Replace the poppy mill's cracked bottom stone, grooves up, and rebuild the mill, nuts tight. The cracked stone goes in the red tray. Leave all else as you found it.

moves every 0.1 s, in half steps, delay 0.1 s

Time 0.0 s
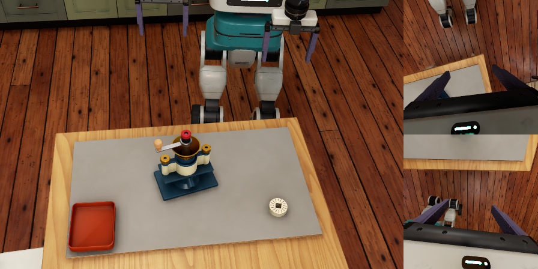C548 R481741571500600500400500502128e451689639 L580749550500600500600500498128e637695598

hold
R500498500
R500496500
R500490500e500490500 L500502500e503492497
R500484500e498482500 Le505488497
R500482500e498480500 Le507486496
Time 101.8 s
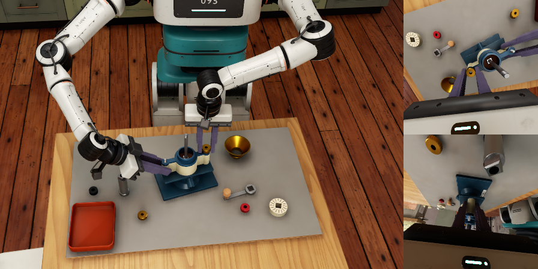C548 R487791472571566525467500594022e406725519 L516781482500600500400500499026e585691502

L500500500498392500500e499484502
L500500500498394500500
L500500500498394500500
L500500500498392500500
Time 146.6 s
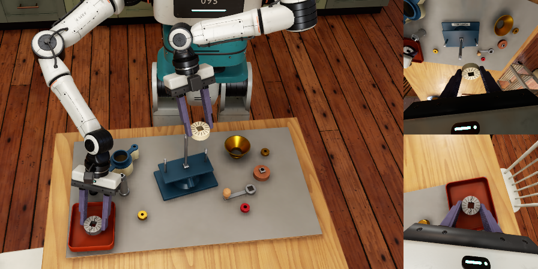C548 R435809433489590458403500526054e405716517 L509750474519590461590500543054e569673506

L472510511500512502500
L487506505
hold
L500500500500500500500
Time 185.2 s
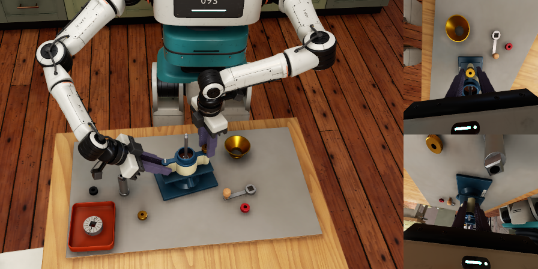C548 R488791472571566525466500594022e406726520 L517781482500600500554500416036e588699501

L498498500500392500500
L500500500500392500500
L500502500500394500500
L500500500500392500500
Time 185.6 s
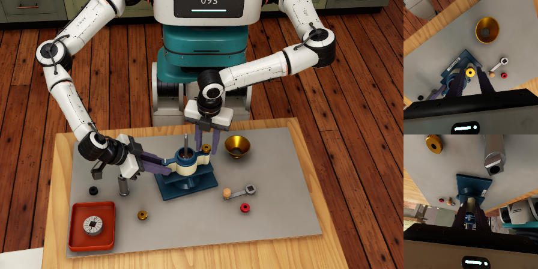C548 R488791472571566525466500594022e406726519 L517781482500600500596500472036e587697501

L500498500500392500500
L500500500500394500500
L500500500500394500500
L500500500500392500500
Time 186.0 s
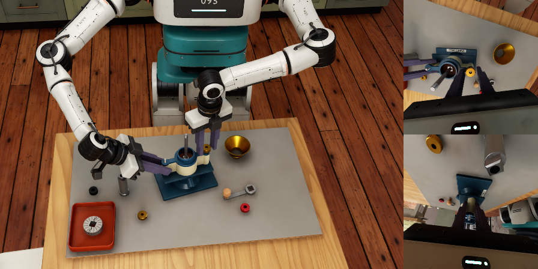C548 R488791472571566525466500594022e406726519 L517781482500600500580500559036e587697501

L500500500500392500500
L500500500500392500500
L500500500500392500500
L500500500500394500500
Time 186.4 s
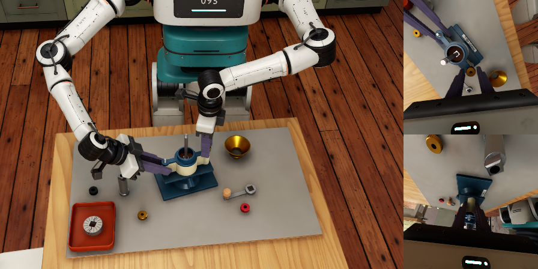C548 R488791472571566525466500594022e406726519 L517781482500600500511500599036e587697501

L500500500500394500500
L500500500500392500500
L500500500500392500500
L500500500500392500500e498488500
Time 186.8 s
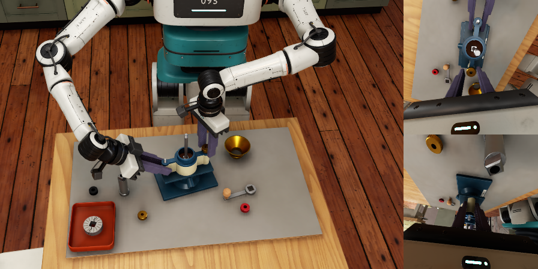C548 R488791472571566525466500594022e406726519 L517781482500600500434500575036e587697501

L500500500500394500500
L500500502500394500500
L500500500500392500500
L500500500500392500500
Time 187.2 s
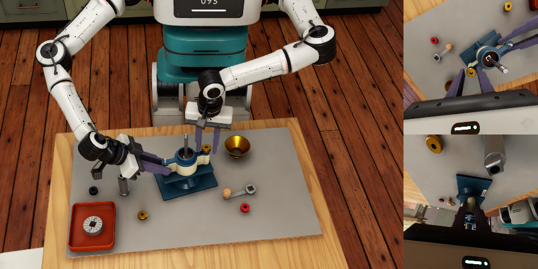C548 R488791472571566525466500594022e406726519 L517781482499600500400499503036e587695502

L500500500502392500500
L500500500502394500500
L500500500500394498500
L500500500500392498500
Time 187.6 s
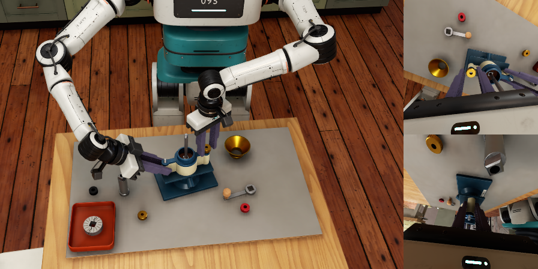C548 R488791472571566525466500594022e406726519 L517781482499600500430500429036e587694502

L500500500500398500464
L500500500500434500500
L500500500500472500500
L500500498500492500500
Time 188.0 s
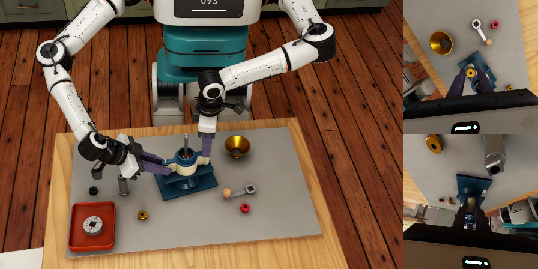C548 R488791472571566525466500594022e406726519 L517781482500600500492500400027e586693502

L500500500500506500500
L500500500500546500500e498494500
L500500500500588500500
L500500500500604500500
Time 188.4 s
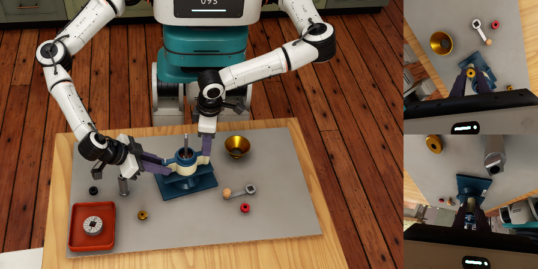C548 R488791472571566525466500594022e406726519 L517781482500600500480500402026e586693502

L500500500500608500500
L500500500500608500500
L500500502500608500500
L500500502500608500500
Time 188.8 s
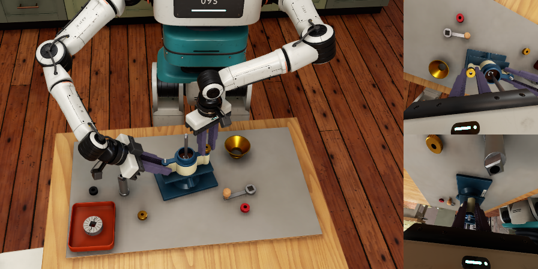C548 R488791472571566525466500594022e406726519 L517781482500600500415500447026e586694501

L500500502500608500500
L502500501500608500500
L502500501500608500500
L502500501500608500500
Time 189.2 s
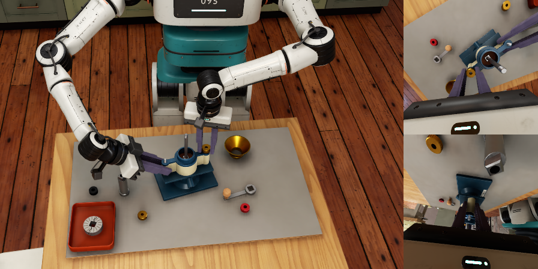C548 R488791472571566525466500594022e406726519 L516781482500600500404500527026e587696501

L502500501500608500500
L504500501500608500500e504496501
L504500501500608500500
L504500501502606500500
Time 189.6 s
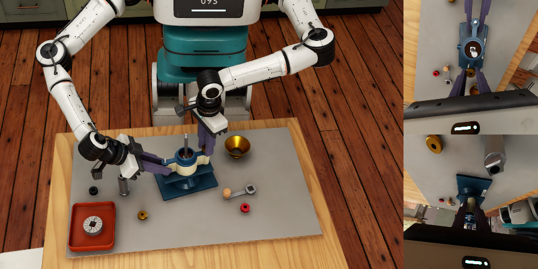C548 R488791472571566525466500594022e406726519 L516781482500600500455500589026e587696501

L504500501502606500500
L506500499500608500500
L506500499500608500500
L506500499500608500500
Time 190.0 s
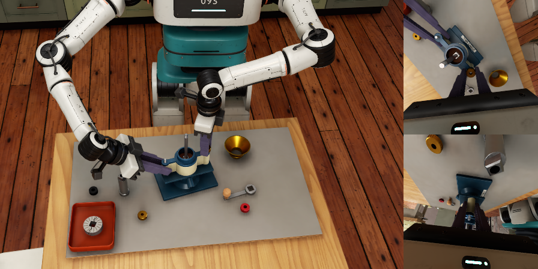C548 R488791472571566525466500594022e406726519 L516781482500600500535500594026e587697501

L505500497500608500500
L505500497500608500500
L503500497500606500500
L503500497500606500500
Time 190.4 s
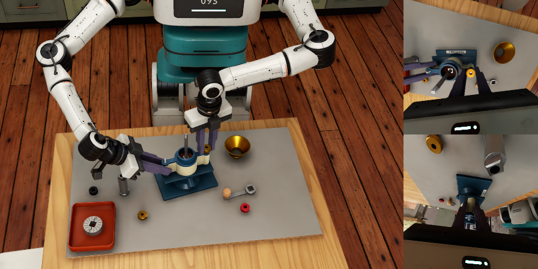C548 R488791472571566525466500594022e406726519 L516781483500600500593500537026e588699501

L503500495500608500500e500498500
L503500495500608500500
L501500496500608500500
L501500496500608500500
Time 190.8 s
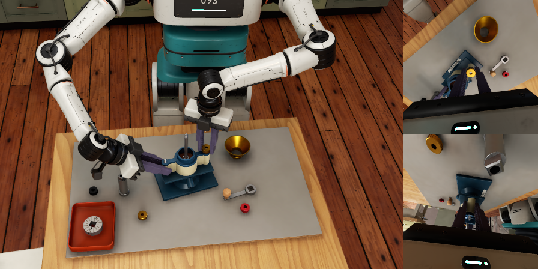C548 R488791472571566525466500594022e406726519 L517781483500600500590500457026e588699501

L501500496500600500500
L500500498500562500500
L500500498
hold
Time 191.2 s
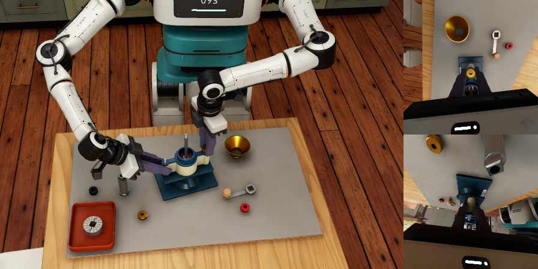C548 R488791472571566525466500594022e406726519 L517781482500600500543500410026e588699501

hold
L500500498500502500510
L500500498500496500500
L500500498500456500500
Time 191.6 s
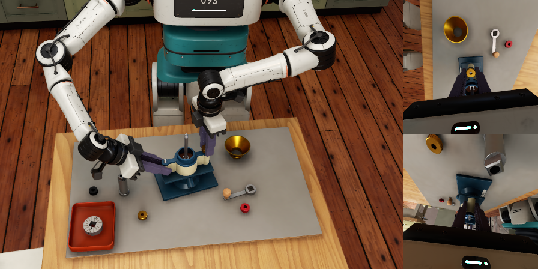C548 R488791472571566525466500594022e406726519 L517781482500600500542500409026e588699501

L500500498500414500500e500494500
L500500500500396500500
L500500500500394500500
L500500500500392500500
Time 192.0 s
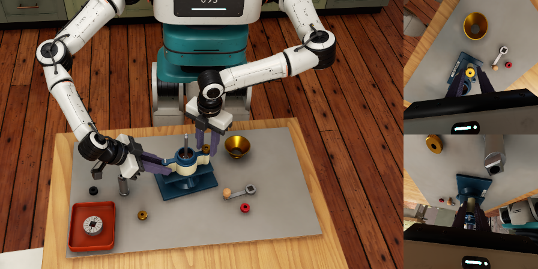C548 R488791472571566525466500594022e407725519 L517781482500600500588500452036e588699501

L500500500500392500500
Re498500500 L500500500500392500500e498494500
L500500500500392500500
L500500500500394500500
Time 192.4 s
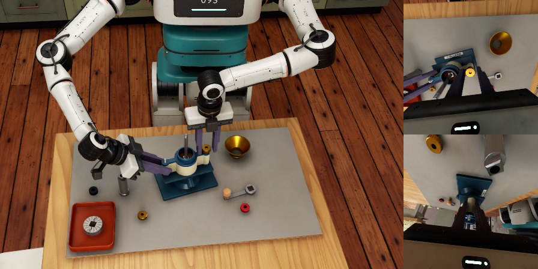C548 R488791472571566525466500594022e406725519 L517781482500600500595500532036e588698501

L500500502500394500500
L500500502500392500500
L500500500500392500500
L500500500500392500500e498492500
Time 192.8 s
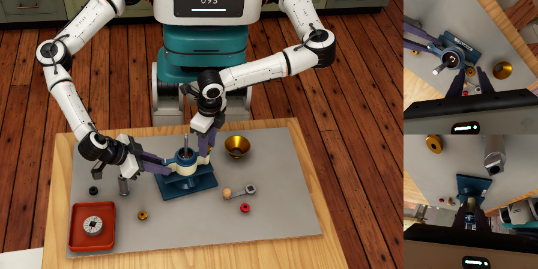C548 R488791472571566525466500594022e406725519 L517781482500600500541500591036e587698501

L500500500500392500500
L500500500500394500500
L500500500500394500500
L500500500500392500500
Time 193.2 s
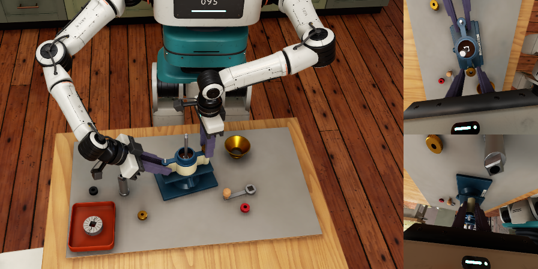C548 R488791472571566525466500594022e406726519 L517781482500600500461500592036e587697501

L500500500500392500500
L500500500500392500500
L500500500500392500500
L500500500500392500500e498486500
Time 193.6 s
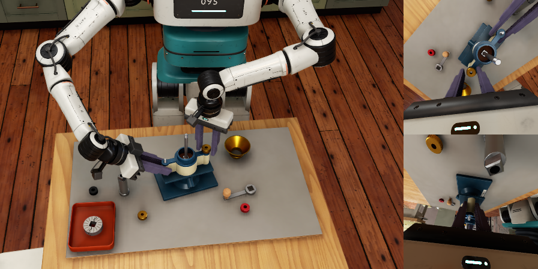C548 R488791472571566525466500594022e406726519 L517781482500600500406500533036e587697501

L500500500500394500500
L500500500500394498500
L500500500500392498500
L500500500500392500500
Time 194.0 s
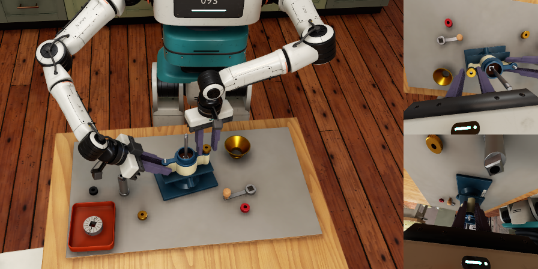C548 R488791472571566525466500594022e406725519 L517781482500600500412500453036e587694501

L500500500500392500500
L500500500500392500500
L498500500500400500464
L500500500500434500500
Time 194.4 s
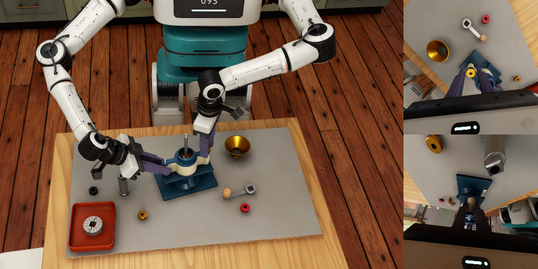C548 R488791472571566525466500594022e406725519 L517781482500600500474500403036e586693502

L500500500500472500500
L500500500500492500500
L500500500500506500500
L500500500500546500500
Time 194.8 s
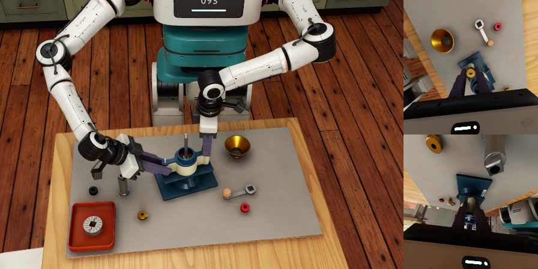C548 R488791472571566525466500594022e406725519 L517781482500600500495500400026e586693502

L500500500500588500500
L500500500500604500500
L500500500500606500500
L500500500500608500500
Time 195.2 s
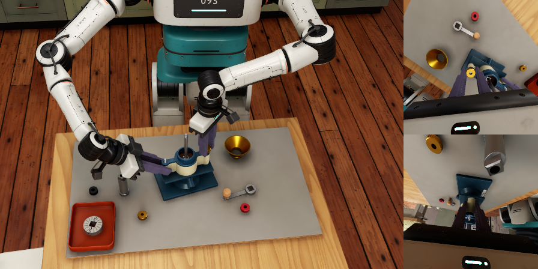C548 R488791472571566525466500594022e406725519 L517781482500600500436500423026e587694501

L500500500500608500500
L500500502500608500500
L502500501500608500500e500498500
L502500501500608500500
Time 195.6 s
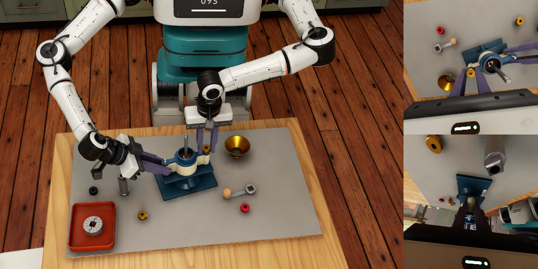C548 R488791472571566525466500594022e406725519 L516781482500600500400500496026e587696501

L502500501500608500500
L502500501500608500500
L502500501500608500500
L504500501500608500500
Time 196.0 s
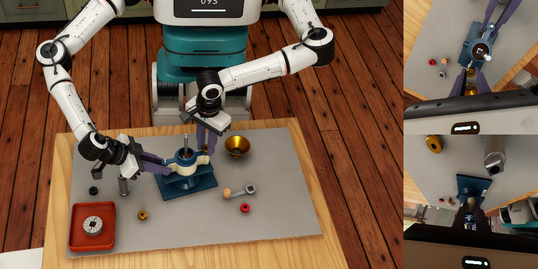C548 R488791472571566525466500594022e406725519 L516782482500600500429500571026e587696501

L504500501500608500500
L504500501500608500500
L504500499500608500500
L504500499500608500500
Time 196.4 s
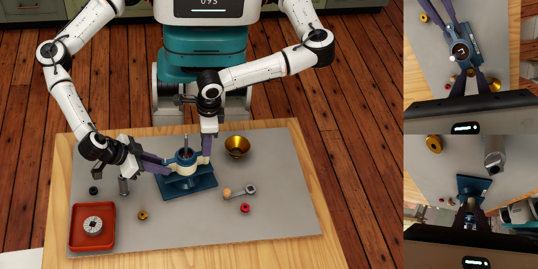C548 R488791472571566525466500594022e406725519 L516782482500600500504500600026e587698501

L504500499502610500500
L504500499500612500500e500496500
L503500497500614500500
L502500500501616498500
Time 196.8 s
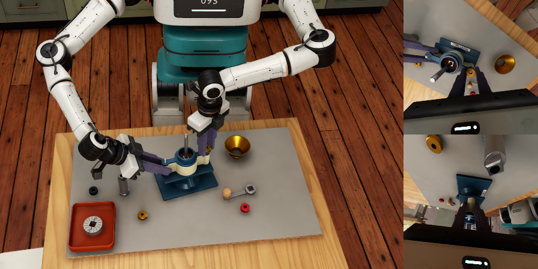C548 R488791472571566525466500594022e406725519 L517782482499600500575501567027e588698501

L500500502500614500500
L501500504500616500500
L501500504500616500500
L503500503500614500500
